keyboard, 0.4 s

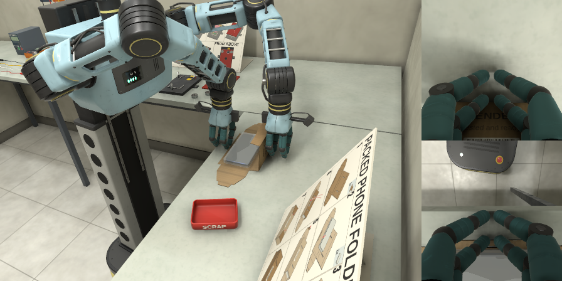R -15 556 826, -5 100 3, 44 0 90, 3, tips 19 -10 131, 19 10 131, -19 10 131, -19 -10 131. L 150 547 745, 2 100 -1, -44 0 -90, 4, tips 19 10 131, 19 -11 131, -19 -12 132, -19 11 132. Base. Camera 572, -5 55 83, 100 10 0

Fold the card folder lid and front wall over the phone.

L> a11 f3 w5 l1 middle 0 1 0
